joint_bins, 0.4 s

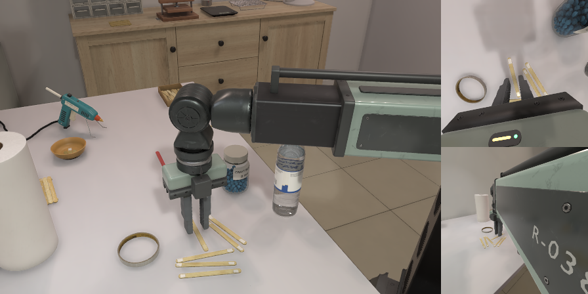R joints 66 107 0 -89 59, 308 -574 24, 1 -1 -100, -82 58 -1, 22. Torso joints 530. Camera 749 -249 548, -72 -44 -53, -52 85 0

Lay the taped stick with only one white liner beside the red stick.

128 128 128 128 128 52 126
